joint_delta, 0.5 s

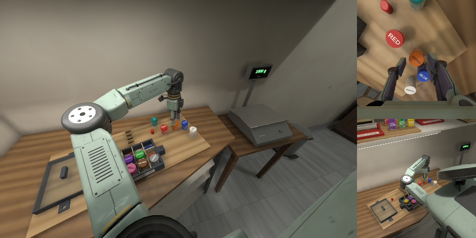R joints -18 105 87 88 -105 -93 62, 718 -252 909, 0 0 -100, 74 -67 0, 50. Torso joints 615. Base. Camera 232 -38 1354, 69 -34 -64, -44 -90 0

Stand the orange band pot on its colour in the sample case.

R498489506508510507496500
